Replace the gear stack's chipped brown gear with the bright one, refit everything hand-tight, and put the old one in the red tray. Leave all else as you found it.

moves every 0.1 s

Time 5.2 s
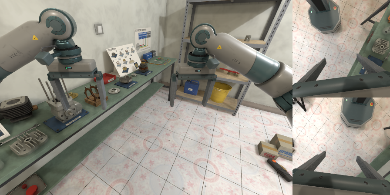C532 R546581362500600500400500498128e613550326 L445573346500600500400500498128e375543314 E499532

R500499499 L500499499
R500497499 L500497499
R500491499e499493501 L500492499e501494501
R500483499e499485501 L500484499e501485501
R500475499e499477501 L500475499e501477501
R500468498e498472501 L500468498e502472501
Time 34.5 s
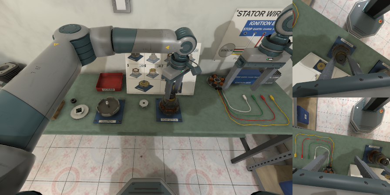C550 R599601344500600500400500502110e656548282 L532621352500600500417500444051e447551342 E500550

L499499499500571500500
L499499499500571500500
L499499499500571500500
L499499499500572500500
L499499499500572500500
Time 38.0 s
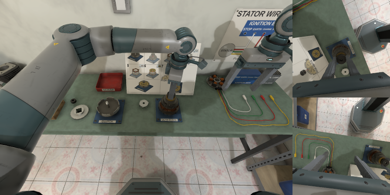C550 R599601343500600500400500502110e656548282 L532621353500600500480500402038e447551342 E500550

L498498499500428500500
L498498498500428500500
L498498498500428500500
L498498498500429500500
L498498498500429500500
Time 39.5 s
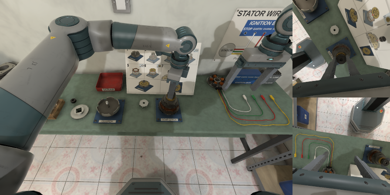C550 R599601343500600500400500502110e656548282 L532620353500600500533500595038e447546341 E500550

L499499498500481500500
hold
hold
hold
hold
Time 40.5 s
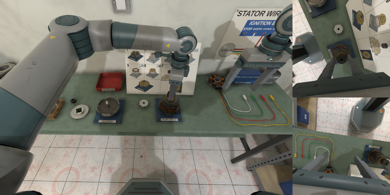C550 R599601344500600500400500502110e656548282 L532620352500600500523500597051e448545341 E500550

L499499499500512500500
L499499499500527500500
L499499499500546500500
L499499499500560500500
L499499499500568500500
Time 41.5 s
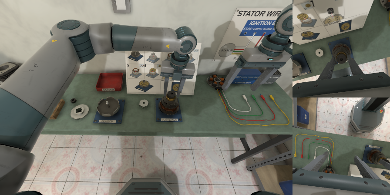C550 R599601344500600500400500502110e656548282 L532620353500600500597500475051e447548342 E500550

L499499499500572500500
L499499499500571500500
L499498499500571500500
L499499499500571499500
L499499499500572499500
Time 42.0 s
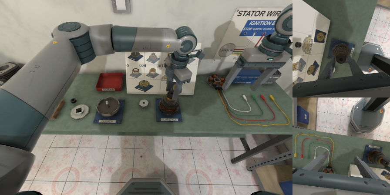C550 R599601344500600500400500502110e656548282 L532620353500600500528500404051e447549342 E500550

L499499499500572500500
L499499499500572500500
L499499499500572500500
L499499499500572500500
L499499499500572500500
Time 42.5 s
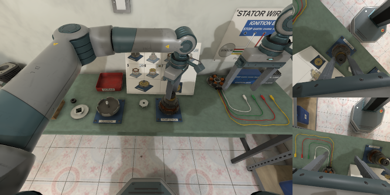C550 R599601344500600500400500502110e656548282 L532620353500600500430500428051e447551342 E500550

L499499499500571500500
L500499499500571500500
L500499499500571500500
L499499499500572500500
L499499499500572500500
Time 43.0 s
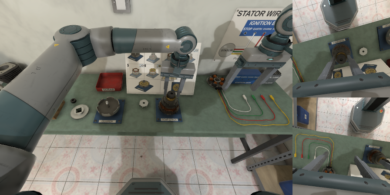C550 R599601344500600500400500502110e656548282 L532620353500600500403500524051e447552342 E500550

L499499499500572500500
L499499499500572500500
L499499499500565500500
L499499499500552500500
L499499499500534500500
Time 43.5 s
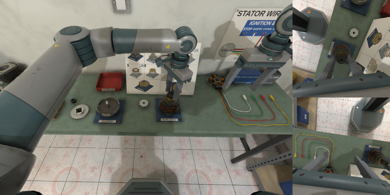C550 R599601344500600500400500502110e656548282 L532620353500600500461500592051e447552342 E500550

L499499499501518500500
hold
hold
hold
hold
L499499499500500500460
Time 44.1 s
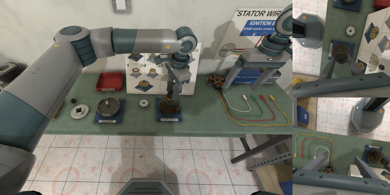C550 R599601344500600500400500502110e656548282 L532620353500600500470500595051e447552342 E500550

L499499499500500500460
L499499498499500500462
hold
L499499498500496500500
L499498498500488500500
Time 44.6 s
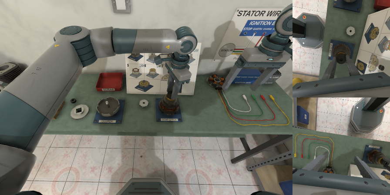C550 R599601343500600500400500502110e656548282 L532620353500600500468500595038e447552342 E500550

L499498498500474499500
L499498498500457499500
L499498498500444499500e501496500
L499498499500438500500
L499498499500436500500
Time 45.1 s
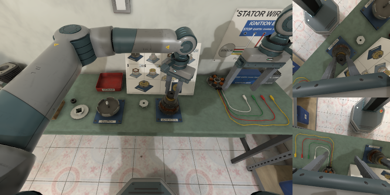C550 R599601343500600500400500502110e656548282 L532621352500600500416500554038e447551342 E500550

L499498499500435500500
L499498499500435500500
L499498499500435500500
L499498499500435499500
L499498499500435499500
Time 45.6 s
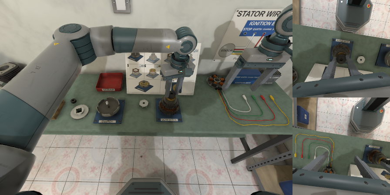C550 R599601343500600500400500502110e656548282 L532621353500600500407500463038e447551342 E500550

L499498499500435500500
L498498499500435500500
L499497498500442500500
L499496498500454500500
L499495499500470500500
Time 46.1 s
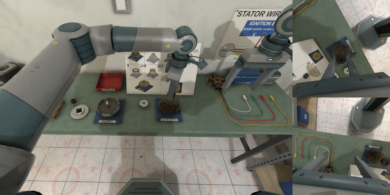C550 R599601343500600500400500502110e656548282 L532620352500600500464499407038e447550342 E500550

hold
hold
hold
hold
L499493499
R498499499 L498487499
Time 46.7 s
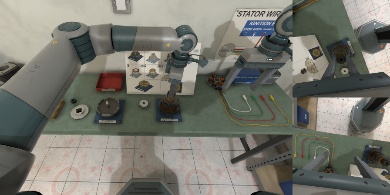C550 R599601344500600500400500502110e656548282 L532619353500600499472499404038e447549342 E500550

R492500499 L492480498501502500500
R484501500 L484479496501505500500
R469503503 L468491493500511500500
R455505505 L454507490499516500500
R441507507 L444521489499520500500
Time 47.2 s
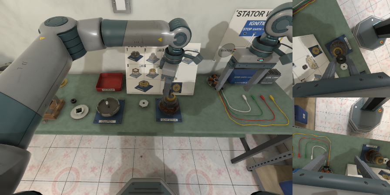C550 R591603345500600500400500502110e652548288 L523615351500600501462500408038e438547342 E500550

R434508508e466498549 L441526488499521500500
R431508508e463499550 L441527488500522500500
R430509507e457498551 L442527487500522500500
R430509507 L443528487500521500500
R430510507 L445531488499520501500
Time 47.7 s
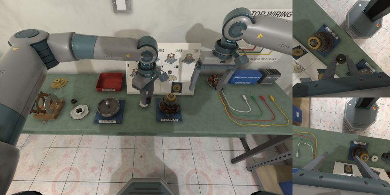C550 R563607348500600500400500502110e637548309 L499626346500600501435501424038e415554339 E500550

R430509508 L452536490499517501500
R431510508 L462541492500514501500
R438518507 L477545494
R448528506e456513529 L489543496500504500500
R466541503 L496535498e498521497
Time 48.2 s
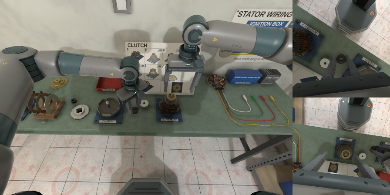C550 R537613352501600500400501502110e617550326 L486644344500600500422500437038e402565334 E500550

R483548501 L499526499e502513499
R495547499 L500517499e501509499
R500541498 L501512498
R501530499 L500507499
R500521499 L500502500
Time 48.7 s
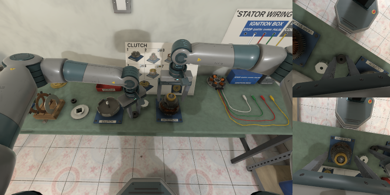C550 R532632352500600500400500502110e613560328 L485652343500600500422500437038e402569333 E500550

R500512499
R500507499
hold
hold
hold
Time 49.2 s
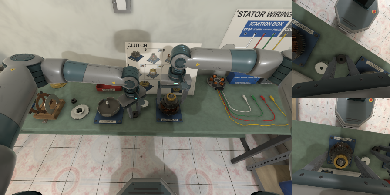C550 R532635352500600500400500502110e613562327 L485652344500600500422500437038e402569334 E500550

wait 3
R500500499 L501500499
hold
hold
R500499500500500500460 L500500499500500500536
R500499500500500500460
R500499499500500500460
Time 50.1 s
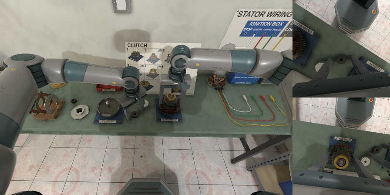C550 R532636352500600500400500502088e613563327 L485653344500600500422500437074e403569334 E500550

R500499499500500500490
R500496499500500500490
R501490499500500500490
R501481499
R500469499
R500461499 L500495499
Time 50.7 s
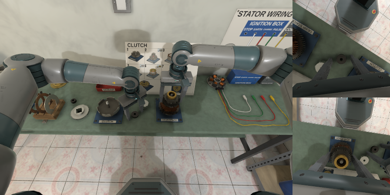C550 R533630352500600500400500502089e614560327 L485653343500600500422499437074e403569333 E500550

R500455499 L500490499
R503455498 L500478500
R509456497 L500465501
R522469495 L501453507500501500500
R538489492 L503448517500502500500
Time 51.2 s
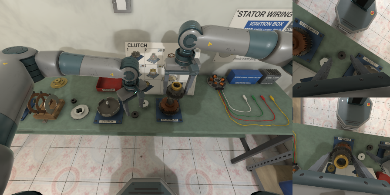C550 R537615351500600500400500502089e617552326 L486641345500600500422500437074e402564334 E500550

R552508490 L514450523500504500500
R559520490 L532457523500505500500
R561524490 L548465516500506500500
R561525489e544514459 L558469508500506500500
R560525489e541511458 L561471503501506500500
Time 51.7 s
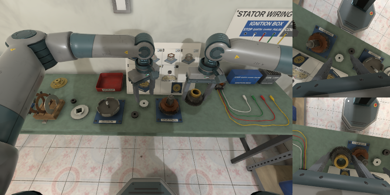C550 R561625347500600500400500502089e635557311 L501625353500600499418499443074e415554338 E500550

R558525488e537509458 L562472499501506500500
R553529489e531512461 L561474497501506500500
R546534491e525514466 L562474498501505499500
R533539494e516517476 L556486498500505499500
R519542496e507516488 L544507498
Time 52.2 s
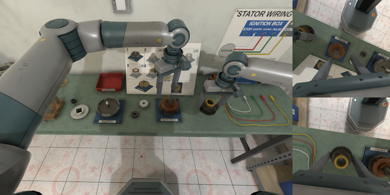C550 R581640344500600500400500502089e648562295 L527615353499600500413499450074e440547342 E500550

R507538498 L527529498500503499500
R501529499 L513544499
R498519499 L504547499e508525500
R498511499 L500542499e504523499
R499506498e498505501 L499533498501500500500e503519500
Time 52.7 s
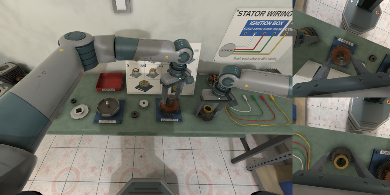C550 R582653344500600500400500502089e648568294 L532633352500600499412499452074e448557341 E500550

Re499502501 L499523498
R499500498 L499515498
L499507499
L499504499
hold
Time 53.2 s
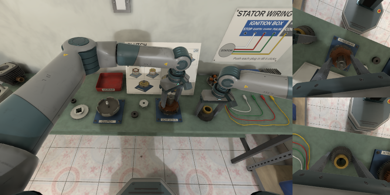C550 R582653344500600500400500502089e648568294 L532638352500600500412500452074e448560341 E500550

hold
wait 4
L498498499
hold
hold
hold
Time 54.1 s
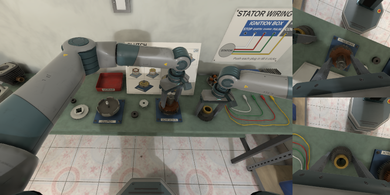C550 R582653344500600500400500502089e648568294 L532638353500600500412500452074e448560341 E500550

L499499498500500500460
L499499498500500500460
L499499499500500500460
L499499499500500500490
L499498499500500500490
L499492499500500500490
L498485499
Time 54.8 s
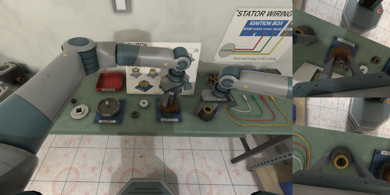C550 R582653344500600500400500502089e648568294 L532638352500600500412499452051e448560341 E500550

L499473499
L498463499
L499456498
L499455498
L498455498
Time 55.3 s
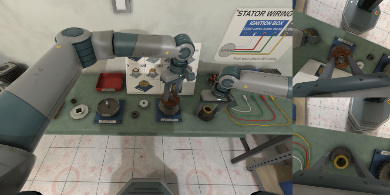C550 R582653344500600500400500502089e648568294 L532624352500600500412500452051e447552341 E500550

L495457499
L483460500
L469467502
L451480503
L438493504
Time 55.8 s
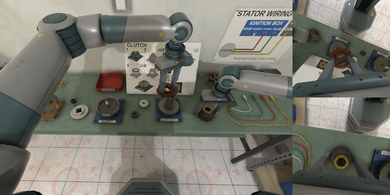C550 R582653344500600500400500502089e648568294 L523610353500600500412500452051e439544341 E500550

L431501504
L429505503
L429505503
L429506503
L428506504e437506481
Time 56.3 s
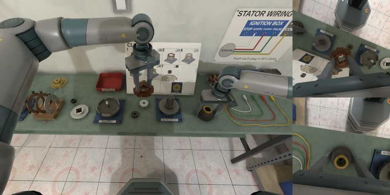C550 R582653344500600500400500502089e649568294 L495612355500600500412500452051e411546337 E500550

L428506504e439505478
L428506504e441505475
L429506504e442507472
L429506507e445508470
L431506513e451507470
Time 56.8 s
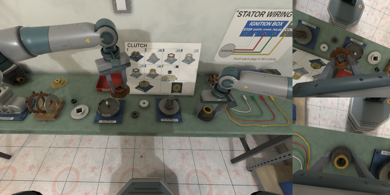C550 R582653344500600500400500502089e649568294 L465617358500600500412500452051e386549326 E500550

L436507523e462507475
L443508535e476505483
L456507548
L469508557
L483506565
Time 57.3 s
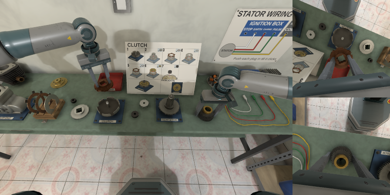C550 R583653344500600500400500502089e649568294 L443620374500600499412500452051e377551320 E500550

L493507568
L499510567
L502515563
L502526550
L502535535
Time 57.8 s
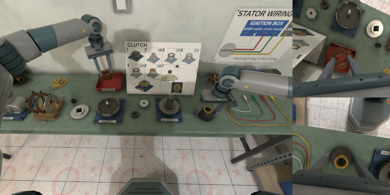C550 R582653344500600500400500502089e649568293 L441627400500600498412499452051e393555330 E500550

L501535519
L501527508
L501514502
hold
hold
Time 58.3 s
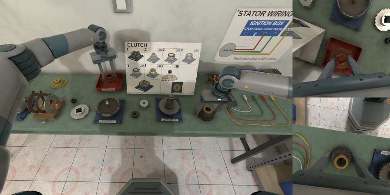C550 R582653344500600500400500502089e649567293 L441638405499600500412499452051e398561332 E500550

hold
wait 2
L500501498
L500507498
L500515498
L500521499
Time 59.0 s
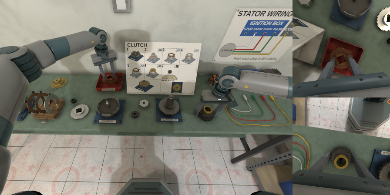C550 R582653344500600500400500502089e649568293 L442642405500600500412499452051e398563332 E500550

L500521499
L500518499
L500512498
L499508498
hold
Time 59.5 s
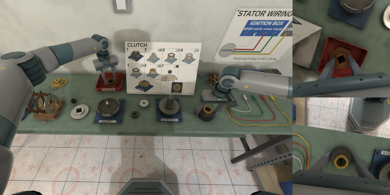C550 R582653344500600500400500502089e649567293 L442649405499600500412499452051e399567332 E500550

L499500499
hold
hold
L500500499500500500523
hold
hold
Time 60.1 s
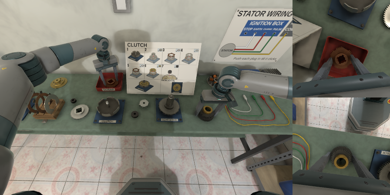C550 R582653344500600500400500502089e649568294 L442649406500600500412500452074e399568333 E500550

hold
L499496498
L499490498
L499478498
L499463498
L495452492500501499500
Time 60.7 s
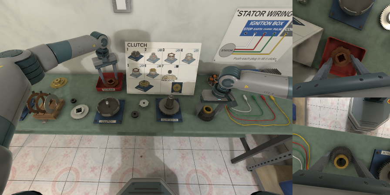C550 R582653344500600500400500502089e649568293 L442644405500600500412500452074e398565332 E500550

L489447481500503500500e478470492
L480454467500506500500
L474467454500508500500
L468482445499510500500
L466493441499511499500
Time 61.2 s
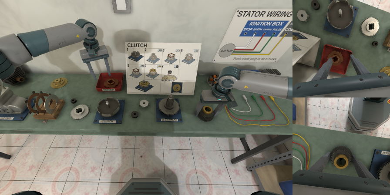C550 R582653344500600500400500502089e649568294 L434627392499600501409500459074e382555324 E500550

L465497440499511499500
L465499439499511500500
L465500438499511500500
L465500438499512500500
L466503439499511500500
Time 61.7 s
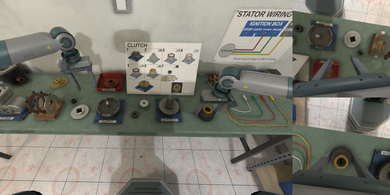C550 R583653344500600500400500502089e649568294 L420627368500600501403500475074e360555306 E500550

L467507441499511500500e463501452
L471517449499510500500
L478530461498507500500
L486534474498505500500
L493529486
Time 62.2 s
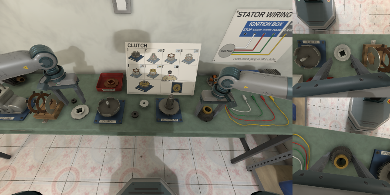C550 R583653344500600500400500502089e649568294 L409635349500600500401500487074e349558290 E500550

L497518494
L499510497
hold
L500502499
hold
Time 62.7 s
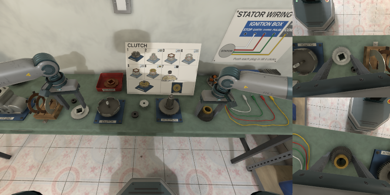C550 R583653344500600500400500502089e649568294 L408640347500600500401500488074e348560288 E500550

hold
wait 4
L501499499
hold
hold
hold
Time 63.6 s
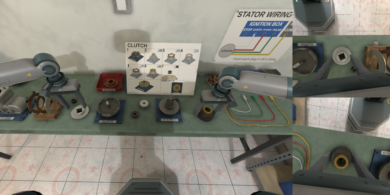C550 R583653344500600500400500502089e649568294 L408641348500600500401500488074e348560289 E500550

L499505499
L499511500
L498519501
L499523501
L499521500
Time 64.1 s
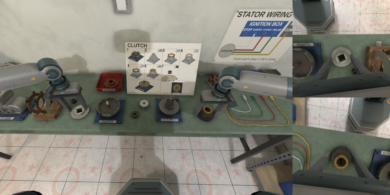C550 R583653344500600500400500502089e649568294 L408647348500600499401500488074e349562289 E500550

L499515500
L500509499
L500505499
L500502499
hold
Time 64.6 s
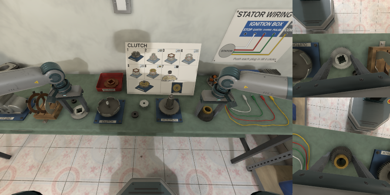C550 R583653344500600500400500502089e649568294 L408651348500600500401500488074e349564290 E500550

L500500499
hold
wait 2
L500499499501500500460
L500499499501500500460
L500499499500500500460
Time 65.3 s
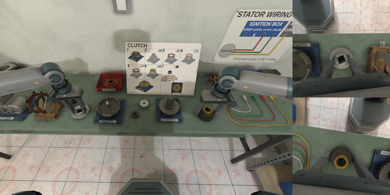C550 R583653344500600500400500502089e649568294 L408651348500600500401500488051e349564289 E500550

L500499499500500500490
L500496499500500500490
L500490499500500500490
L500477499
L500460500e498481500
L504447500
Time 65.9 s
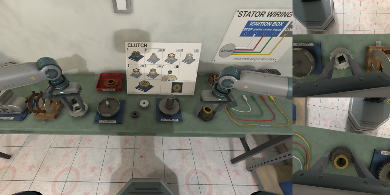C550 R583653344500600500400500502089e649567294 L408643348500600500401500488051e349562289 E500550

L512437499500499500500
L526440499500497500500
L542450500500496500500
L556465501500495500500
L564477501500495500500
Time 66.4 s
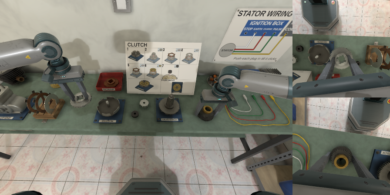C550 R583652344500600500400500502089e649568294 L422622349499600500401499483051e353553296 E500550

L568484502500494500500
L569487501500494499500e542493547
L569488501500494499500e546492546
L569488501501494499500e549491544
L569489500500494500500
